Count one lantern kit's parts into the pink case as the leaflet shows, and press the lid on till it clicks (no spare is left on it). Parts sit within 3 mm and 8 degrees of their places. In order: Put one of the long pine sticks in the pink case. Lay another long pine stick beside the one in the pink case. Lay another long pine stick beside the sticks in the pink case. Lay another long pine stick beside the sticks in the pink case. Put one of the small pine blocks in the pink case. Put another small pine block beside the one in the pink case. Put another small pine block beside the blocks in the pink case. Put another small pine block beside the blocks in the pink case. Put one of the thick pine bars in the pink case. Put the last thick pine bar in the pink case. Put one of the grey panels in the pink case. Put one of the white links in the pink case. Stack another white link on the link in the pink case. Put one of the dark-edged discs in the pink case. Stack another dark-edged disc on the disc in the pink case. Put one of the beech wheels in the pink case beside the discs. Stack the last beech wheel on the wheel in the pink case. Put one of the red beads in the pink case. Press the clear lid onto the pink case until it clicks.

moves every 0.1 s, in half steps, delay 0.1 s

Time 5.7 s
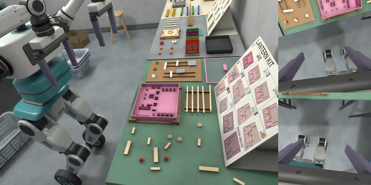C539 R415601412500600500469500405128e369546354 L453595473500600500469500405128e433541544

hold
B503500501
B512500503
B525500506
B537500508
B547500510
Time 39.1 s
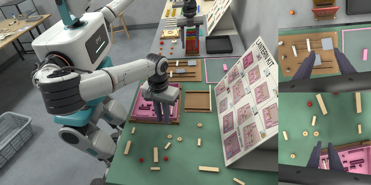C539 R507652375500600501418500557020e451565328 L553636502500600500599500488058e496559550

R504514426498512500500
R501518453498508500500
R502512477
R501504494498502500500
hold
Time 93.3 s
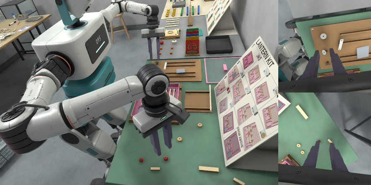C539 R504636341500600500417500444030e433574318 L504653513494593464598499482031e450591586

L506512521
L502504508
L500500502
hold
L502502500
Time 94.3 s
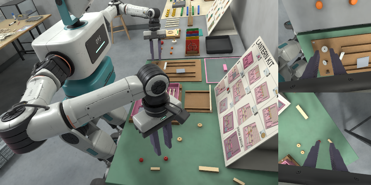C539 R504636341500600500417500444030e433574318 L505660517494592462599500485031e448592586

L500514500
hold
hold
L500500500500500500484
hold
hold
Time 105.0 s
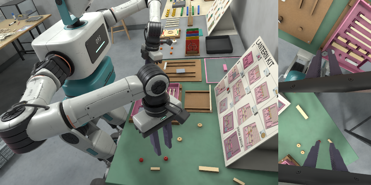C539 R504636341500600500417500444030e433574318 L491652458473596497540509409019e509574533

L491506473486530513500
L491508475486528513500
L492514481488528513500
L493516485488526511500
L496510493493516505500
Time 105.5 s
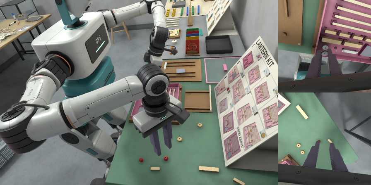C539 R504637341500600500417500444030e433574318 L489655452461592495514501401019e511581529

L500504498
L500500500500500500500
hold
hold
L500506502
L502512502
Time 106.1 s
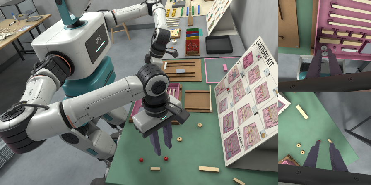C539 R504636341500600500417500444030e433574318 L489656451460591495511500401019e511582529

L502516502
L502518500
L500518500
L500514500500500500510
L500508500500502500505
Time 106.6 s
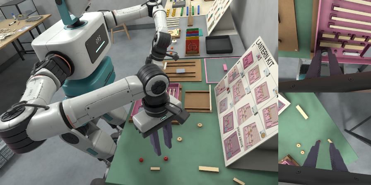C539 R504637341500600500417500444030e433574318 L489660452460591495511500401019e511585529

hold
L498500500500500500500
hold
hold
L500500500
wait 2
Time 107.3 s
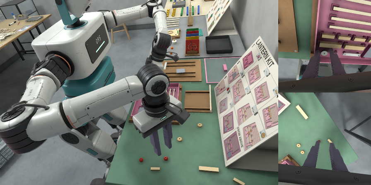C539 R504637341500600500417500444030e433574318 L489661451460591495511500401029e511585528

hold
R501500504500498500500 L500498500
R504500520500494500500 L500482500
R508500541500488500500 L502462502500500498540
R513504567500482500500 L507436505501504494540e496460503
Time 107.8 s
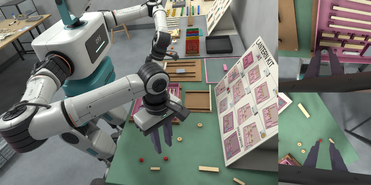C539 R505637345500600500420500440030e435574319 L489657452460592495511500401024e511583529

R517514584500478500500 L512418510500508490540e493444504
R517532584500474500500 L526412519500510488540
R514550579502472500500 L541418533500510488540
R515556578502472498500e547504523 L560444547500508488526
R515554575502476498500 L575472559500508488500
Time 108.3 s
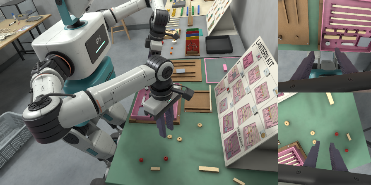C539 R509646367500600500436500423030e448574324 L498636459471596498503498400067e507571535

R510550551500480500500 L584490565500510488500
R505544524500486500500 L585498567502510487500
R501526506 L583502567501510485500e483498536
L585504567501510485500
L587502567501508485500
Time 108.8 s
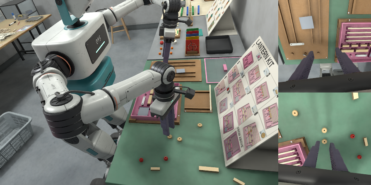C539 R511655374500600500445500416030e453576327 L521635477482598499493498400067e503571546

L584502565501508485500
L584500565499510486500
R500500500 L584500565499510486500
L582502563501508485500
L577504558501508485500
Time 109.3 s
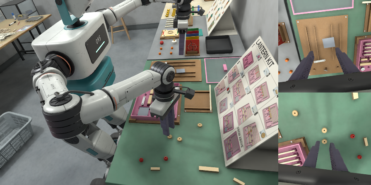C539 R511655374500600500445500417030e453576327 L544635495494600500485499401067e499574552

L560508545500506490500e494502509
L539508531500504492500e497498505
L521506514
L507502505
hold
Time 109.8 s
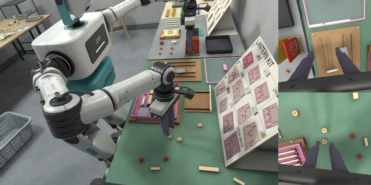C539 R511655374500600500445500417030e453577327 L553637502500600500482500402067e499574553

hold
hold
R500526500
R500550500
R500550500
R500534500
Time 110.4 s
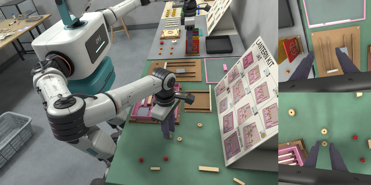C539 R511663374500600500445500417030e454580327 L553637502500600500482500402067e499574553

R500516500
R500504500
hold
R500500500500500500484
hold
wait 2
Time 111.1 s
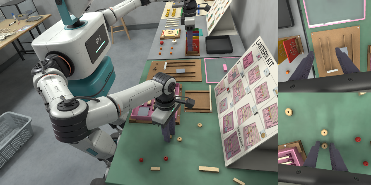C539 R511665374500600500445500417019e455581327 L553637502500600500482500402067e499574553

hold
hold
R500492500
R498476500
R496456509500496500500
R493440526500492500500
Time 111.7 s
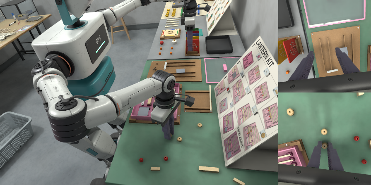C539 R510660375501600500446500416018e454579327 L553637502500600500482500402067e499574553

R483446550500490502500
R474468574500488502500e527476523
R468486588500486500500
R467496592500484500500
R468500594502484500500
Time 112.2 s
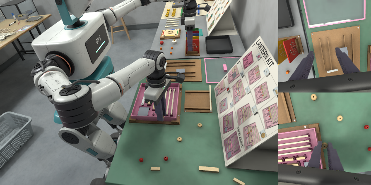C539 R503652395501600499456499410018e461574333 L553637502500600500482500402067e499574553

R468500594502486502500
R468500594502486502500
R466502594500486500500e548488560
R468500594500486500500e548486568
R468500594502484500500
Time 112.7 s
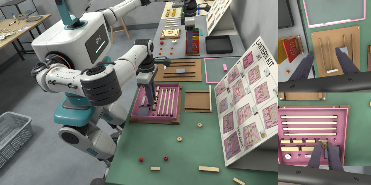C539 R494652420500600499469499405018e475571349 L553637502500600500482500402067e499574553

R469502592502486500500
R468506588502486500500
R475510572502488502500
R483516548500492502500
R491516526500496500500
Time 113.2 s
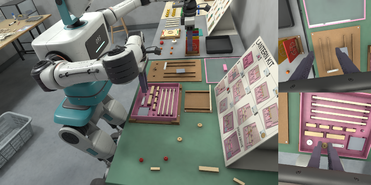C539 R487654441500600499480499402018e484572367 L553637502500600500482500402067e499574553

hold
R500502502502498500500
R500500500
hold
R500502500
R500508500
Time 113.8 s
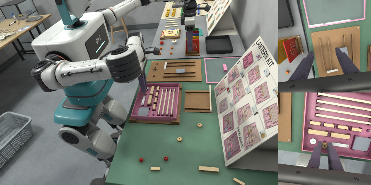C539 R487655442500600500482500402018e484573368 L553637502500600500482500402067e499574553

R500512502
R500514502
R500518500
R500522498
R500520500
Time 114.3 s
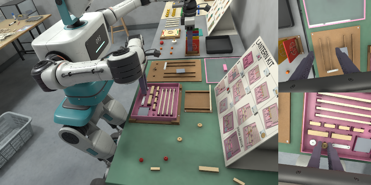C539 R487659442500600500482500402018e485576369 L553637502500600500482500402067e499574553

R500514500
R500508500500500500510
R500502500500500500505
hold
hold
